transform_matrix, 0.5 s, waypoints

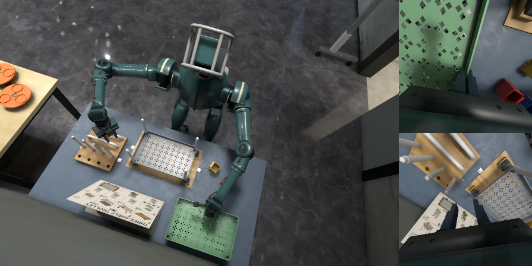R 468 -366 902, 14 8 -99, -82 56 -7, 36. L 625 255 727, -1 -1 -100, -100 0 1, 4. Base. Camera 763 111 1949, -42 -3 -91, -30 95 10
right matrix: -0.548 -0.824 0.141 0.468 -0.824 0.562 0.078 -0.366 -0.144 -0.073 -0.987 0.902; gripper: 0.036
left matrix: 0.000 -1.000 -0.014 0.625 -1.000 0.000 -0.007 0.255 0.007 0.014 -1.000 0.727; gripper: 0.004
base: 0.000 0.000 0.000

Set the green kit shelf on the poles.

right matrix: -0.548 -0.824 0.142 0.467 -0.824 0.562 0.078 -0.367 -0.144 -0.074 -0.987 0.902
left matrix: 0.000 -1.000 -0.006 0.566 -1.000 0.000 -0.008 0.183 0.008 0.006 -1.000 0.889; gripper: 0.001
